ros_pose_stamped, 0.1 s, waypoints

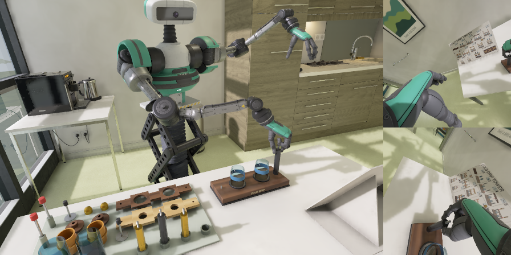R 560 122 884, 1 -1 -100, 77 64 0, 5, tips 10 33 125, 24 60 126, 6 45 69, -10 42 62, -22 40 56. L 411 489 1205, -1 0 -100, -100 1 1, 96, tips 15 12 123, 21 -106 124, 4 -106 125, -13 -107 122, -28 -104 102. Base. Camera 952 -597 1309, -74 55 -38, 62 79 -5
right_pose: {position: {x: 0.5595, y: 0.1219, z: 0.8845}, orientation: {x: 0.422, y: 0.906, z: -0.004, w: 0.008}}
right_gripper: {position: 0.0045}
right_thumb: {thumb_x: 0.0096, thumb_y: 0.0330, thumb_z: 0.1249}
right_index: {index_x: 0.0245, index_y: 0.0601, index_z: 0.1261}
right_middle: {middle_x: 0.0061, middle_y: 0.0449, middle_z: 0.0693}
right_ring: {ring_x: -0.0096, ring_y: 0.0416, ring_z: 0.0616}
right_little: {little_x: -0.0217, little_y: 0.0403, little_z: 0.0562}
left_pose: {position: {x: 0.4106, y: 0.4893, z: 1.2051}, orientation: {x: 0.704, y: -0.710, z: -0.002, w: 0.002}}
left_gripper: {position: 0.0960}
left_thumb: {thumb_x: 0.0151, thumb_y: 0.0120, thumb_z: 0.1231}
left_index: {index_x: 0.0211, index_y: -0.1057, index_z: 0.1242}
left_middle: {middle_x: 0.0040, middle_y: -0.1062, middle_z: 0.1253}
left_ring: {ring_x: -0.0125, ring_y: -0.1069, ring_z: 0.1216}
left_little: {little_x: -0.0281, little_y: -0.1044, little_z: 0.1022}
base: {forward: 0.0000, left: 0.0000, turn_left: 0.000}

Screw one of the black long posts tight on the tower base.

right_pose: {position: {x: 0.5588, y: 0.1220, z: 0.8844}, orientation: {x: 0.422, y: 0.906, z: -0.004, w: 0.008}}
right_gripper: {position: 0.0000}
right_thumb: {thumb_x: 0.0216, thumb_y: 0.0510, thumb_z: 0.1179}
right_index: {index_x: 0.0187, index_y: 0.0432, index_z: 0.1191}
right_middle: {middle_x: 0.0061, middle_y: 0.0449, middle_z: 0.0684}
right_little: {little_x: -0.0215, little_y: 0.0403, little_z: 0.0563}
left_pose: {position: {x: 0.4102, y: 0.4884, z: 1.2057}, orientation: {x: 0.708, y: -0.707, z: -0.001, w: 0.000}}
base: {forward: 0.0003, left: 0.0000, turn_left: 0.000}
